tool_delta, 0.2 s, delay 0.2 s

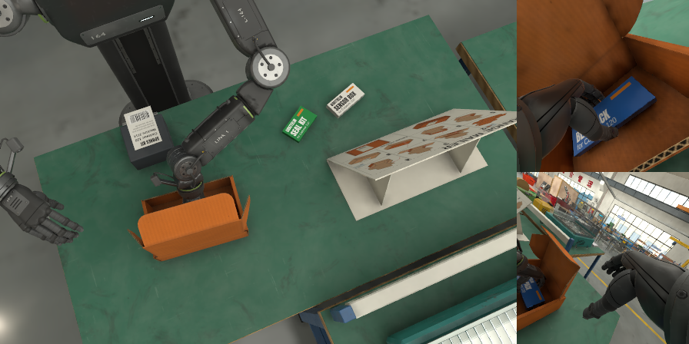R -381 826 167, 43 90 -12, 66 -40 -64, 74, tips 12 -4 105, 18 83 106, 3 83 106, -11 83 103, -23 82 89. L -163 1094 215, -4 100 -3, -27 2 96, 50, tips 12 -9 104, 18 -71 105, 3 -71 105, -11 -71 102, -23 -67 92. Base. Camera 1927, 0 95 30, 100 0 0

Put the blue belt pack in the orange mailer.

R500500500500500500499t500500500i500500500m500499500r500500500l500501500 L499500512500498498485t501475495i500515499m500507499r501504499l500500500 B500500500
